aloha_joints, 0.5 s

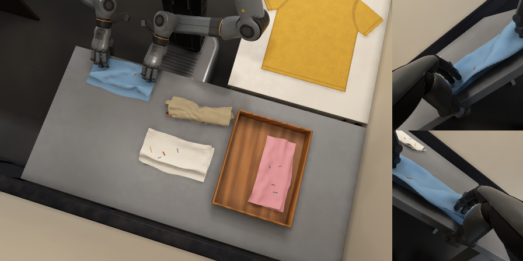R joints 42 61 -120 111 -43 -70 141, 364 -173 7, 31 7 -95, 95 1 31, 54, tips 17 12 124, 27 81 125, 6 84 124, -16 81 121. L joints 23 36 -97 103 -38 -77 117, 362 17 7, 31 -6 -95, -95 -2 -31, 57, tips 17 -8 124, 27 -81 125, 6 -84 125, -16 -81 121. Torso joints 769. Base. Camera 765 364 1165, -19 -7 -98, -32 95 0
[0.399, 0.635, -1.696, 1.795, -0.668, -1.348, 2.037, 0.60, 0.017, -0.008, 0.124, 0.027, -0.081, 0.125, 0.006, -0.084, 0.125, -0.016, -0.081, 0.121, 0.729, 1.065, -2.101, 1.937, -0.744, -1.216, 2.465, 0.56, 0.017, 0.012, 0.124, 0.027, 0.081, 0.125, 0.006, 0.084, 0.124, -0.016, 0.081, 0.121, 0.769, 0.000, 0.000, 0.000]

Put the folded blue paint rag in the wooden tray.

[0.376, 0.618, -1.724, 1.756, -0.765, -1.381, 2.084, 0.52, 0.016, -0.008, 0.124, 0.025, -0.072, 0.125, 0.006, -0.076, 0.125, -0.015, -0.072, 0.121, 0.685, 1.041, -2.107, 1.898, -0.834, -1.289, 2.495, 0.40, 0.017, 0.019, 0.124, 0.026, 0.072, 0.125, 0.006, 0.076, 0.124, -0.015, 0.072, 0.121, 0.769, 0.000, 0.000, 0.000]
